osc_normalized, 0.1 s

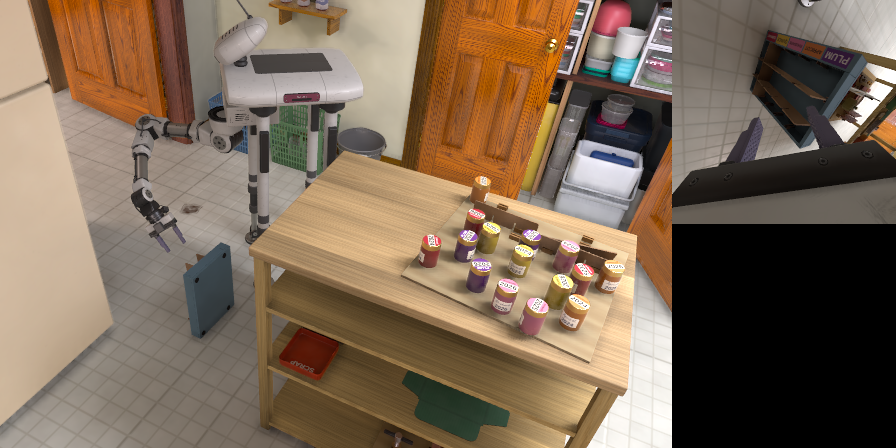R 483 243 352, -46 41 -79, -87 -2 49, 63. Base. Camera 354 2025 1783, -23 -76 -60, -97 24 6

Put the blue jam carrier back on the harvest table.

[0.013, 0.001, -0.055, 0.098, 0.015, 0.061, -0.14, 0.000, 0.000, 0.000]
